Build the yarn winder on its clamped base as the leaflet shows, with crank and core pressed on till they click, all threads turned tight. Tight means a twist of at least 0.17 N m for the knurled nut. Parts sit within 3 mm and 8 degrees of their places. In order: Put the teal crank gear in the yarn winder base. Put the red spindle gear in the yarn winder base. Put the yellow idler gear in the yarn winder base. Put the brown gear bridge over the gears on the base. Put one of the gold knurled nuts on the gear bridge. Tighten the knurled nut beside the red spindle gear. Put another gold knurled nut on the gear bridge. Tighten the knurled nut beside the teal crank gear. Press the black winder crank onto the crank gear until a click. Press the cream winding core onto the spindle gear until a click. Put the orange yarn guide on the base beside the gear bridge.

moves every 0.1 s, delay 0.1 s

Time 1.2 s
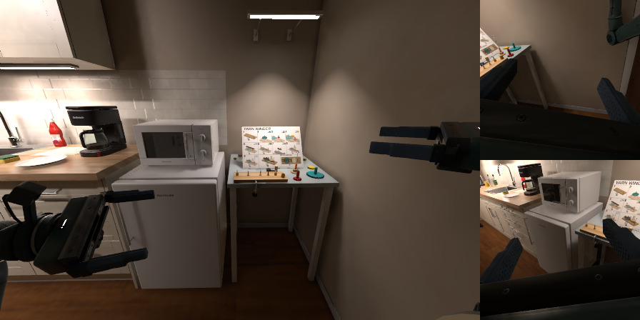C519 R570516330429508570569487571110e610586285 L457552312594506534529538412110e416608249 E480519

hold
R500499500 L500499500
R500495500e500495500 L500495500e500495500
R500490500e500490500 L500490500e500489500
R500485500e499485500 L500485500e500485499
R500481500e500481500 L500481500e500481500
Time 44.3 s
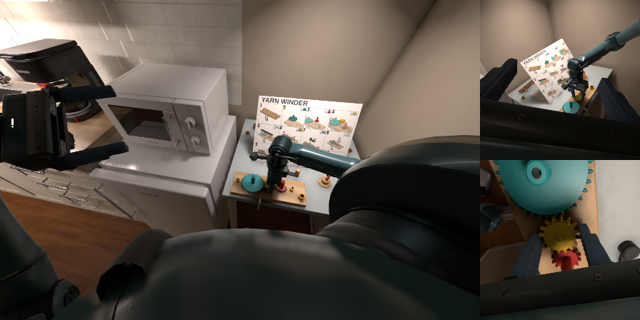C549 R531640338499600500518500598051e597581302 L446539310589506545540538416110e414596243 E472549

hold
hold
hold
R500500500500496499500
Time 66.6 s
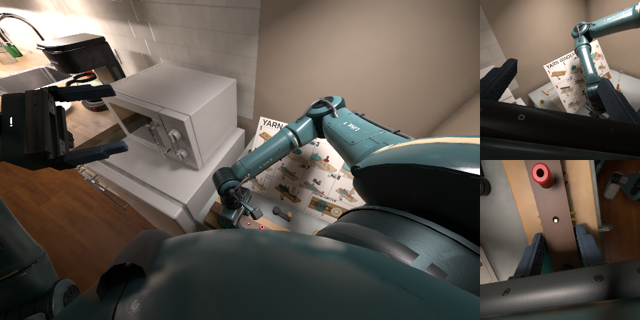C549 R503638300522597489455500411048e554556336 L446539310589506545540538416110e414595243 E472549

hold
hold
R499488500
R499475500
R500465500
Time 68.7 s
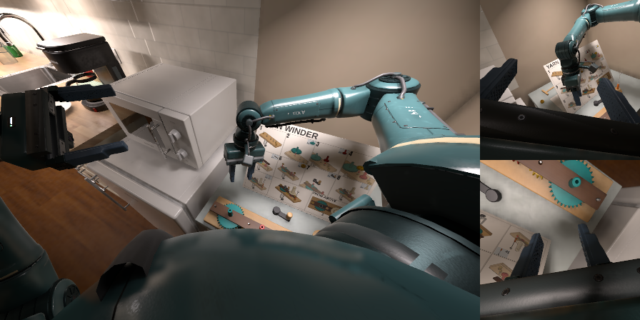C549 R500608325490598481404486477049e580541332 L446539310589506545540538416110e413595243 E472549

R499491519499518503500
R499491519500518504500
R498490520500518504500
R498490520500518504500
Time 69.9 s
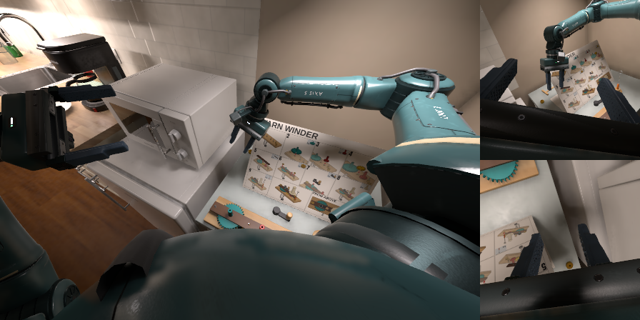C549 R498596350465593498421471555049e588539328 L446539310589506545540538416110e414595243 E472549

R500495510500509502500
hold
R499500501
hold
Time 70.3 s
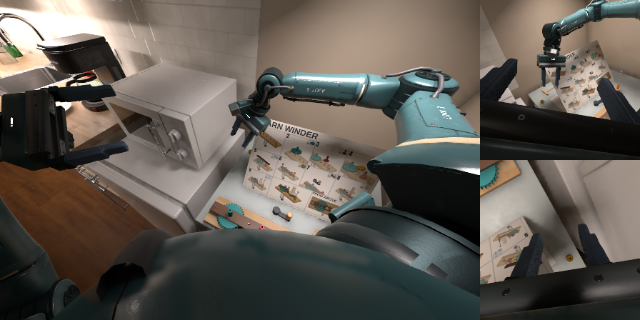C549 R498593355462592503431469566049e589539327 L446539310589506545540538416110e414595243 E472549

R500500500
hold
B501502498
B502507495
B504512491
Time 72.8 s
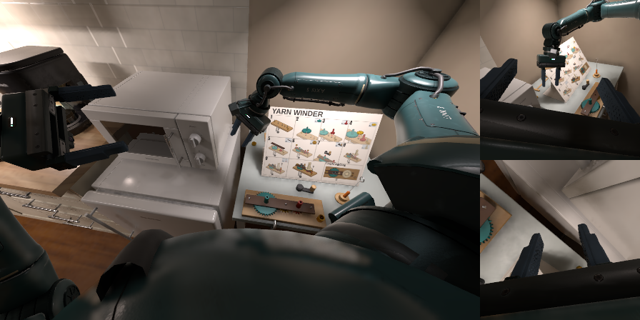C549 R498593355462592503431469565049e589539327 L446539310589506545540538416110e414595243 E472549

hold
hold
hold
hold
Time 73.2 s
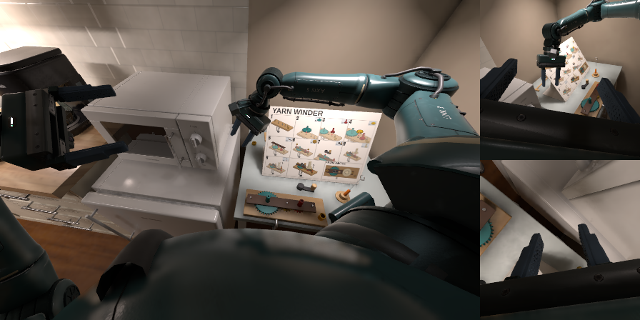C549 R498593355462592503431469565049e589539327 L446539310589506545540538416110e414595243 E472549

hold
hold
hold
hold
R500501503500502500500
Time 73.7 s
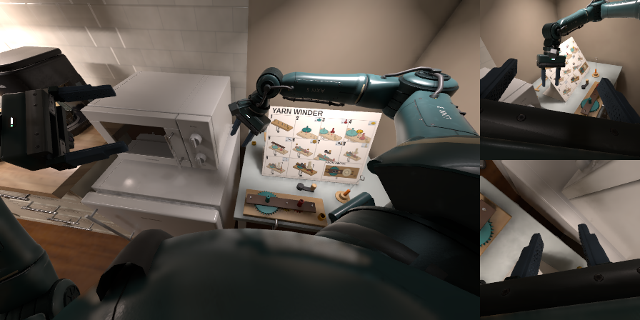C549 R498593355462592503431469565049e589539327 L446539310589506545540538416110e414595243 E472549

R500502507500506500500
R500503510499509499500
R499504514499512499500
R499505519499516499500e493504504
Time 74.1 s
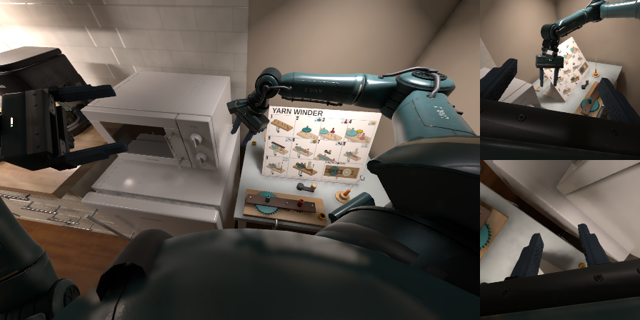C549 R498594358463593506437470572049e588539328 L446539310589506545540538416110e414595243 E472549

R500506522498520499500e490508505
R500507525498523500500e490507505
R501508528499526500500e489507505
R502509529499529500500e488509505
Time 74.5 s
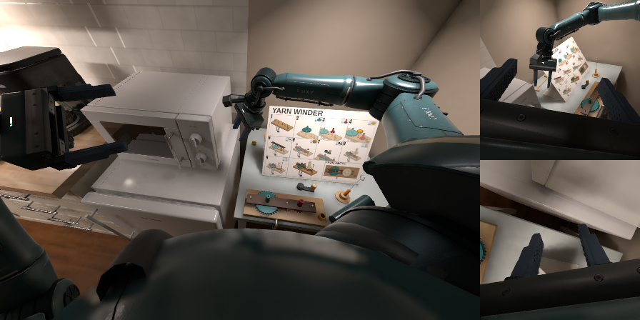C549 R497597369467593514463473589049e584541330 L446539310589506545540538416110e414595243 E472549

R502510531499532501500e487510505
R503511532499533503500e486511505
R504512532499535504500e485512505
R506513531500537504500e485513504
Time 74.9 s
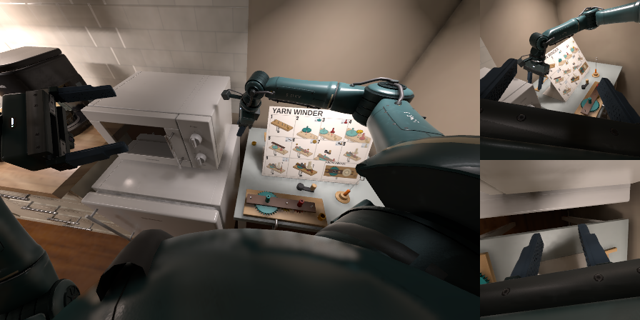C549 R498602382475593526509475597049e579546332 L446539310589506545540538416110e414596243 E472549

R507515530500538504500e483513504
R508516529501539505500e483513503
R510517527502539506500e484515502
R511518524503539507500e485515501
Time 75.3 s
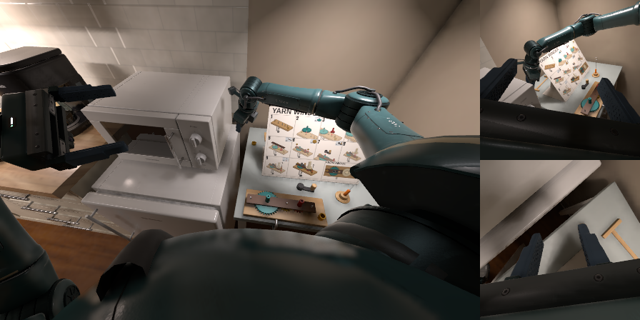C549 R501609395488592537562478576049e571551334 L446539310589506545540538416110e414595243 E472549

R512519521503538507500e485515500
R513519518504537507500e484515500
R514520516504536507500e485515499
R514520513505534506500e486514498
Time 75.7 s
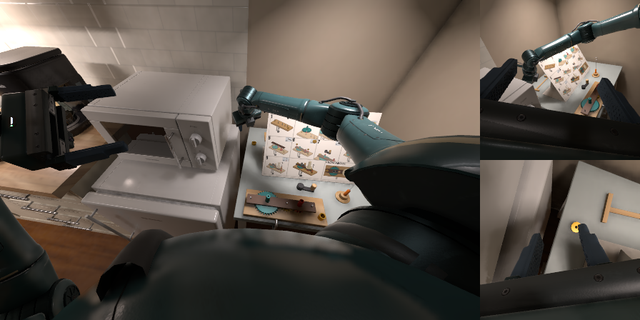C549 R506617404502590543594484529049e564558334 L446539310589506545540538416110e414595243 E472549

R514519510505531506500e487514497
R513517507506529505500e487513497
R513517505506526504500
R512516503505523504500
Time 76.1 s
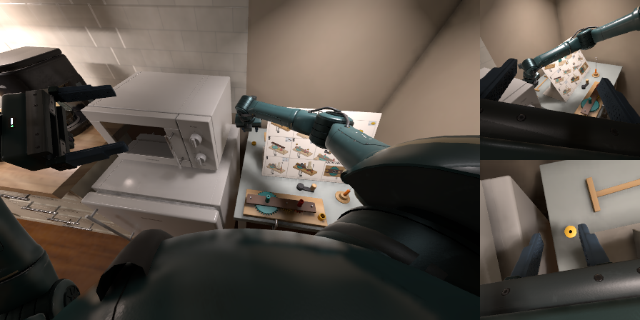C549 R512625408516587546598491483049e558564333 L446539310589506545540538416110e414595243 E472549

R511513502505519504500
R509511501505516503500
R507510500504513502500
R505507500502509501500
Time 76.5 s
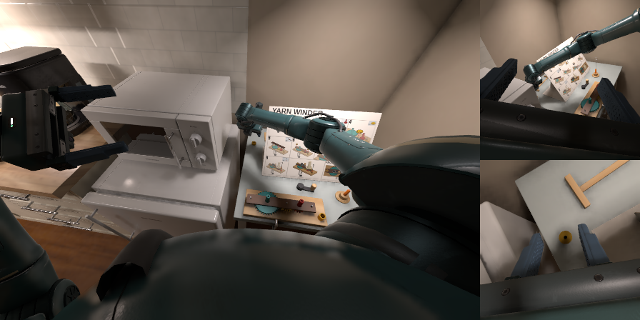C549 R517631409524585546590498456049e555567332 L446539310589506545540538416110e414595243 E472549

R504504500501506501500
hold
hold
R499501500
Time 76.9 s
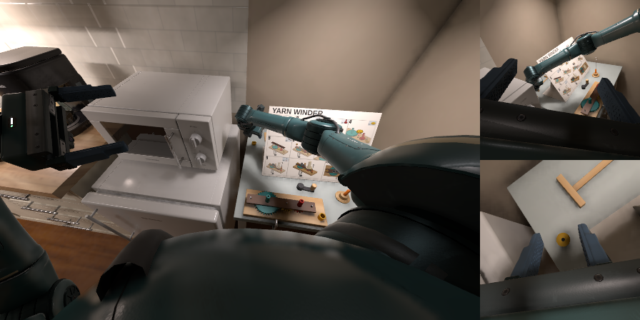C549 R518633409527585545586500449049e554568331 L446539310589506545540538416110e414595243 E472549

R499507500
R499514500
R499520499
R499523499
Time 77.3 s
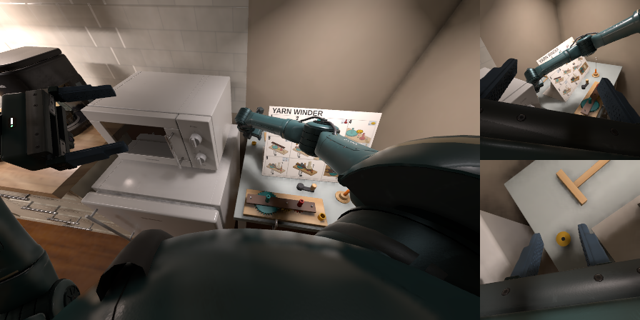C549 R518637409527585545586500449049e552569331 L446539310589506545540538416110e414595243 E472549

R499519500501499500500
R500514500
R501507500
hold
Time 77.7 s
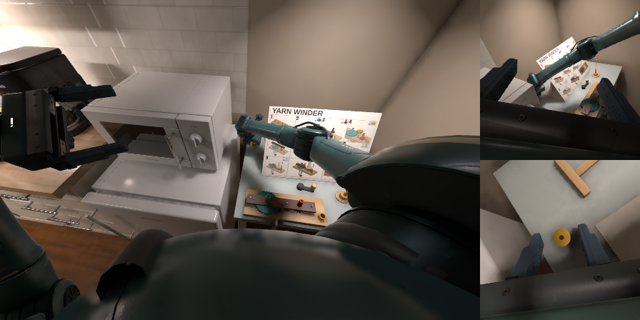C549 R518644409526585546587500450049e549572329 L446539310589506545540538416110e414595243 E472549

hold
hold
R500503501500500500460
R500506501500500500460
R500505500500500500460
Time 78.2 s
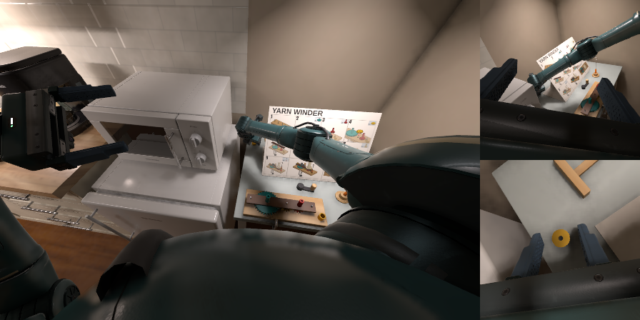C549 R518645409526585546587500450044e548573329 L446539310589506545540538416110e414595243 E472549

R500502500500500499466
hold
hold
hold
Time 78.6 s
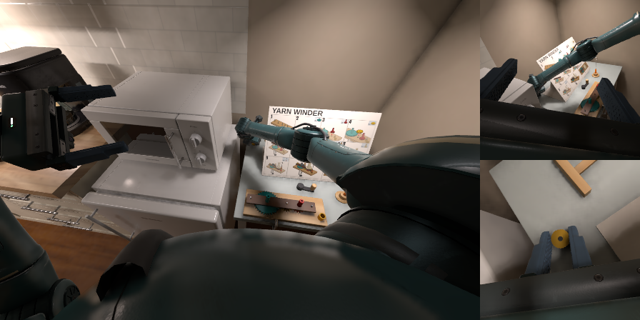C549 R518646409527584546587500450024e547573329 L446539310589506545540538416110e414595243 E472549

R500490500
R500478500
R498466498500500501500
R497459493
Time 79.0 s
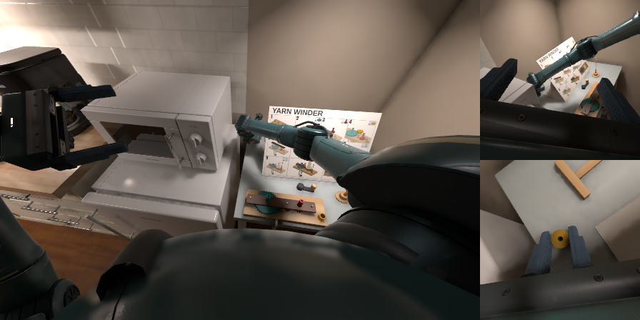C549 R518642409527584546587500450024e550571330 L446539310589506545540538416110e414595243 E472549

R494455487
R491454482501499501500
R490454480501498501500
R490453478501498501500
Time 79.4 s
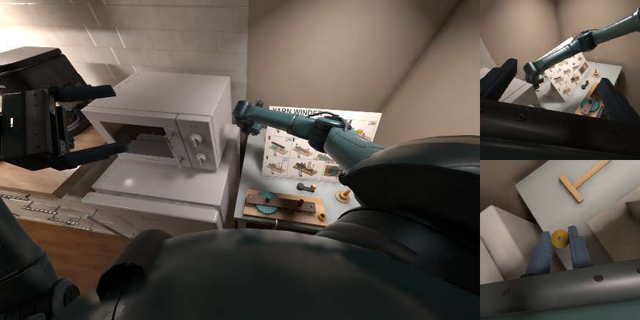C549 R515623404525584547587501451024e560566332 L446539310589506545540538416110e414595243 E472549

R492455475501496500500
R495458472500493500500
R501468468500489500500
R508479465500485500500
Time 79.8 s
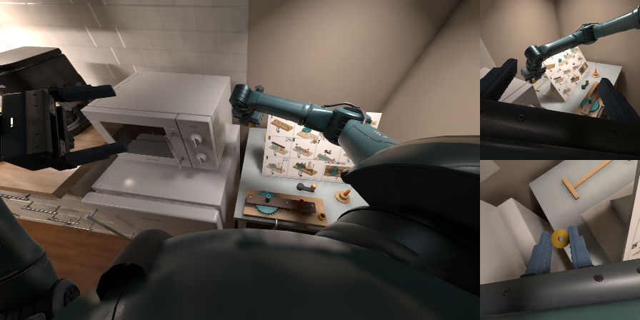C549 R512603393521584551590503457024e568560332 L446539310589506545540538416110e414595243 E472549

R513493466500483500500
R516504470499482500500
R518511472499482499500
R519513473499482499500
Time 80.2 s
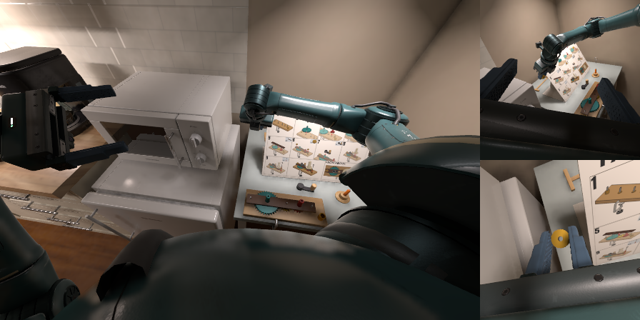C549 R517598379508583555598503481024e584557327 L446539310589506545540538416110e414596243 E472549

R520514472499482500500
R520514472499482500500
R520514472500482499500
R519514473500482499500
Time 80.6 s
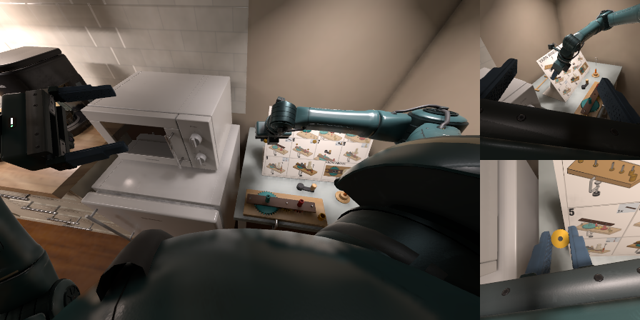C549 R526604367494584555600502508024e601552316 L446539310589506545540538416110e414595243 E472549

R519514472499482500500
R520514472499482500500
R520514472500482499500
R520514472500482499500
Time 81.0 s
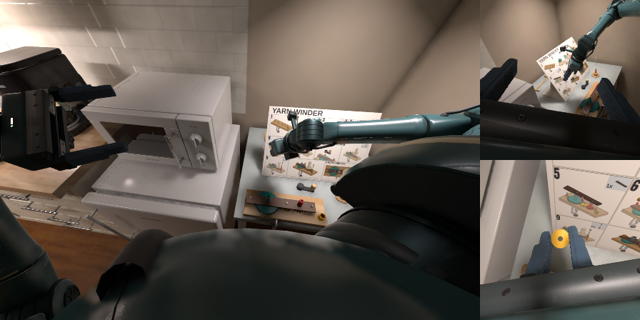C549 R535610355480584551594502534024e613541304 L446539310589506545540538416110e414595243 E472549

R520514471499482499500
R520514471499482500500
R520514471499482500500e507476480
R520514471499482499500e505481482
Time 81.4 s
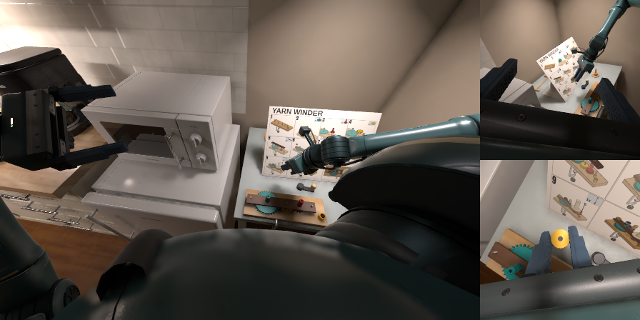C549 R543616343468584544581501558024e619529294 L446539310589506545540538416110e414595243 E472549

R520513471500482499500e502482486
R521514470500482500500e501482489
R521514470499482500500e500484492
R521514471499482499500e498486497
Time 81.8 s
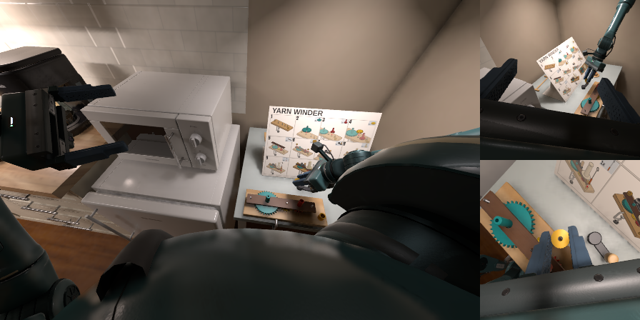C549 R552622330458584534563500578024e620521287 L446539310589506545540538416110e414595243 E472549

R520514471500482499500
R519513472500483499500
R515510478500487499500
R510506486500492500500
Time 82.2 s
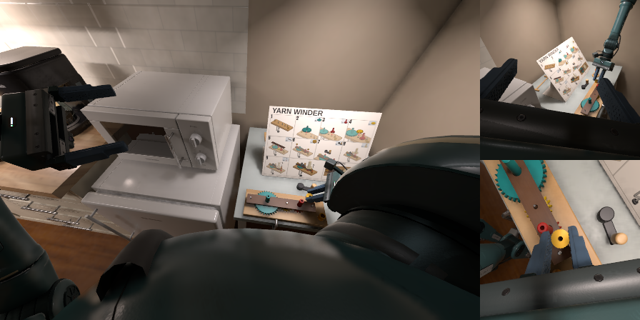C549 R561628318452585521540500592024e619515287 L446539310589506545540538416110e414595243 E472549

R505503493499496500500e496497507
Re497497506
hold
hold
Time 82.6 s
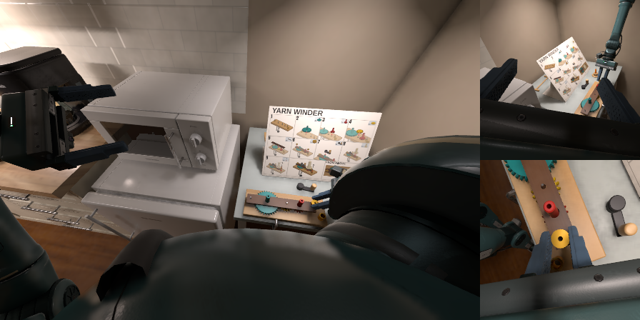C549 R564630314450585517533501594024e618514289 L446539310589506545540538416110e414595243 E472549

hold
R499502501
R499504502
R499505502
R500506501
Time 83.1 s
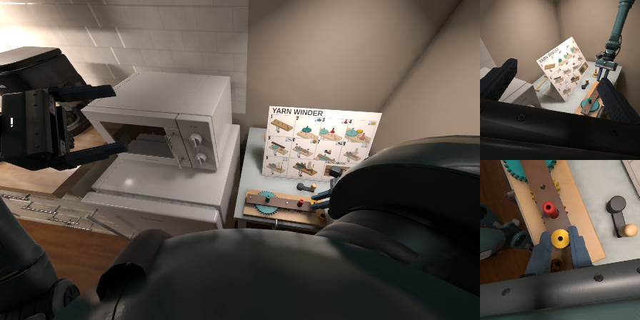C549 R564630315450585517533501594024e618515290 L446539310589506545540538416110e414595243 E472549

R500506500
R500506500e501504502
R500506500e500505503
R500506500e501506501
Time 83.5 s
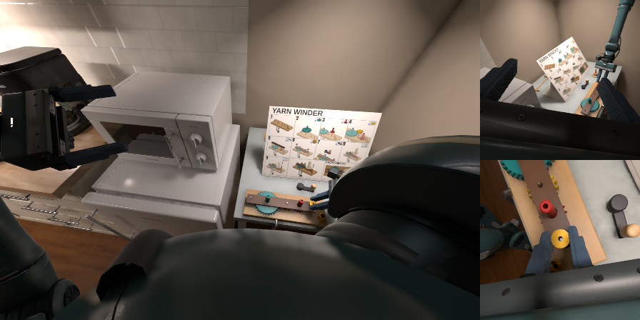C549 R564633315450585517533501594024e618518291 L446539310589506545540538416110e414595243 E472549

R500500500
hold
hold
hold
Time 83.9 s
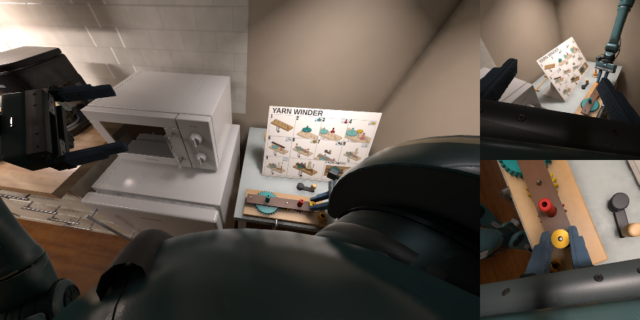C549 R564634315450585517533501594024e618518291 L446539310589506545540538416110e414595243 E472549

hold
hold
R500500500500500500512
hold
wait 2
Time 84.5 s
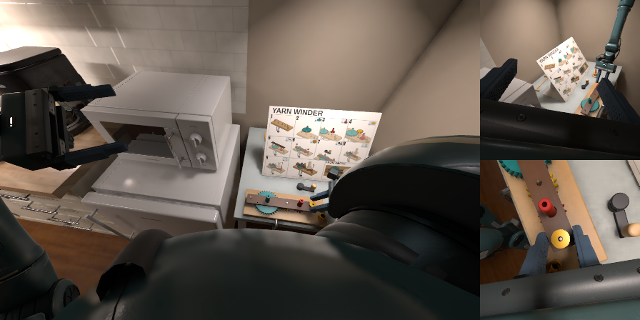C549 R564634315450585517533501594036e618518291 L446539310589506545540538416110e414595243 E472549

hold
R500500500500500498500
R500501500499500494500
R500501500497500491500
R501501500496500488500
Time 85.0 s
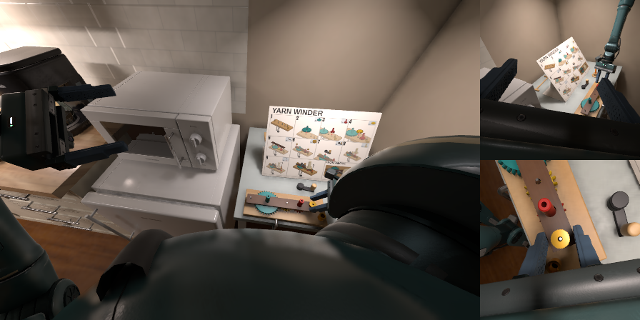C549 R564634315455588516533500594036e618518291 L446539310589506545540538416110e414595243 E472549

R501502501495500487500
R501502501495501487500
R501501499495500486500
R501500500496500486500
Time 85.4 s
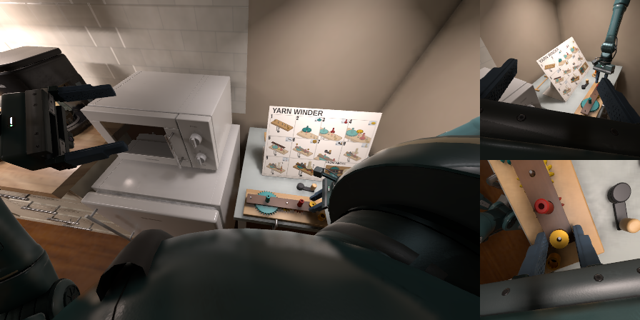C549 R564635315473596509533500594036e616517296 L446539310589506545540538416110e414595243 E472549

R501501500496500486500
R501501500495501487500
R501501500496501488500
R501500500497500491497
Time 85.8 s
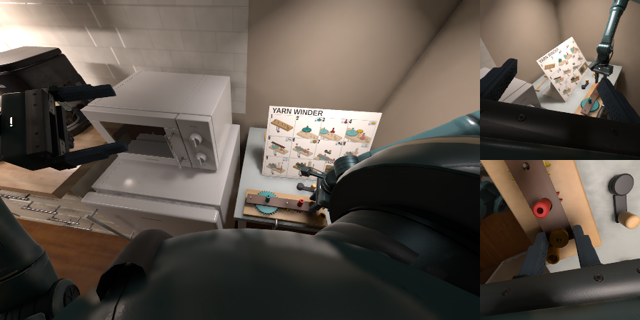C549 R565635314493600502534500594036e616522298 L446539310589506545540538416110e414595243 E472549

R501500500498493495500
R500500500500482498500
R500500500500468499500
R500500500500456499500
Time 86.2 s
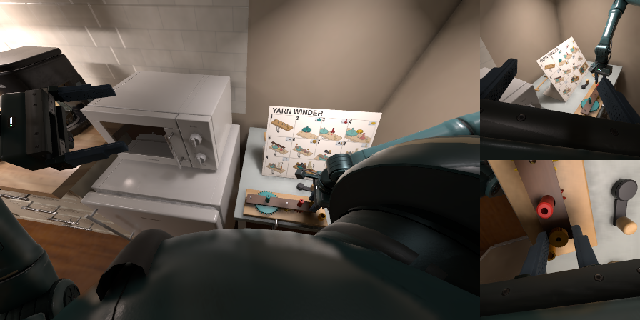C549 R565635314500600501515499599033e616526299 L446539310589506545540538416110e414595243 E472549

R500500500500450500500
R500500500500447500500
R500500500500446500500
R500500500500446499500
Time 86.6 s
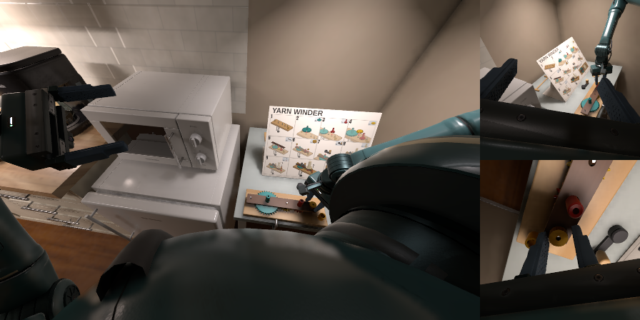C549 R565635314499600501444499583033e615525300 L446539310589506545540538416110e414595243 E472549

R500500500500446499500
R500500500499447499500
R500500500500447500500
R500500500500447500500
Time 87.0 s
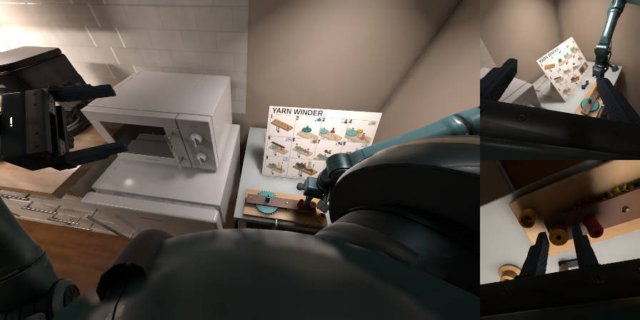C549 R565635314500600500401500517033e615525301 L446539310589506545540538416110e414595243 E472549

R500500500500446499500
R501500500500446499500
R501500500500447499500
R500500500500447499500
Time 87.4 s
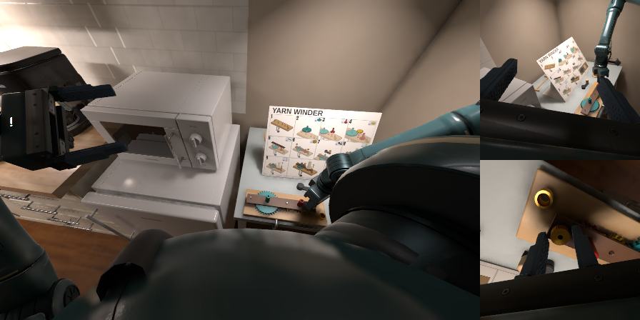C549 R565635314500600500419500441033e613523302 L446539310589506545540538416110e414595243 E472549

R499500500500456500500
R500500500499471500500
R500500500500481500500
R501499501500484500500
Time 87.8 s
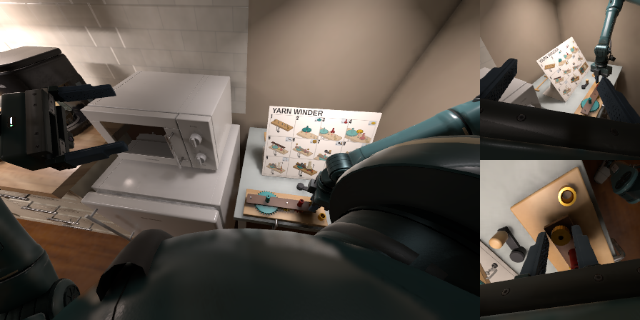C549 R565635314500600499463499407033e612522304 L446539310589506545540538416110e414595243 E472549

R501499500500485499500e486487515
R500500500500485499500e476480525
R499501499500484500500e473481525
R499500501500480501500e469481525
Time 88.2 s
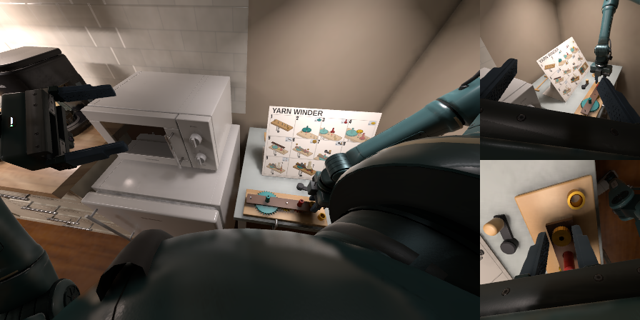C549 R565635314501600500486500401033e607517309 L446539310589506545540538416110e414595243 E472549

R500499500500477500485e466482525
R499499500500485500500
R499500500499498500500e489495507
R500500502500510501500e493496504
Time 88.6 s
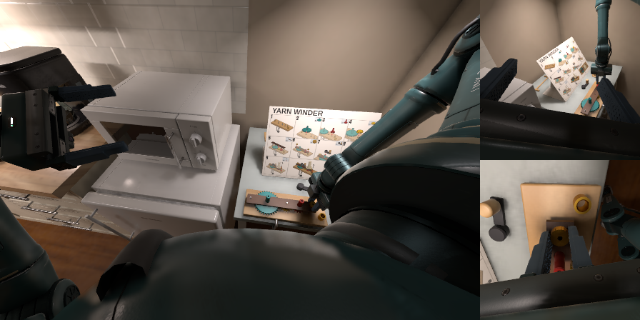C549 R565635314500600499510499401024e595511318 L446539310589506545540538416110e414595243 E472549

R500500502501520500500e497498502
R500500502501534500494
R500500502501547500500
R500500502501553501500
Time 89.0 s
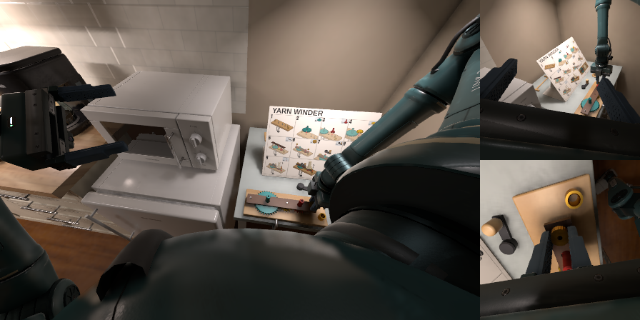C549 R565635314500600499473499404023e595511318 L446539310589506545540538416110e414595243 E472549

R500500502501555501500
R500500502501555500500
R500501502500555500500
R500501502500554501500
